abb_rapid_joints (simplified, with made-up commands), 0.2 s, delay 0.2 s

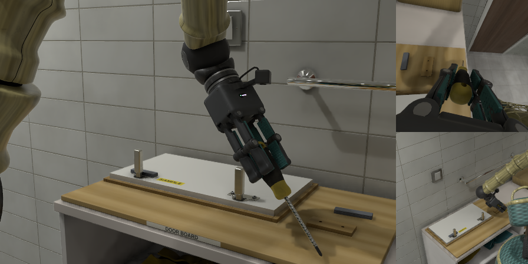R joints 163 21 6 126 -61 -76 151, 517 -415 145, -23 -61 -76, -93 36 -1, 31. Torso joints 467. Camera -139 -635 344, 86 46 -21, 47 -88 0
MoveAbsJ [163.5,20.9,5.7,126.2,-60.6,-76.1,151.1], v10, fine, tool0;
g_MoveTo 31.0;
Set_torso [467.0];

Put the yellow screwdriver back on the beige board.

MoveAbsJ [163.1,23.9,6.7,126.5,-59.7,-72.4,151.8], v80, fine, tool0;
g_MoveTo 28.7;
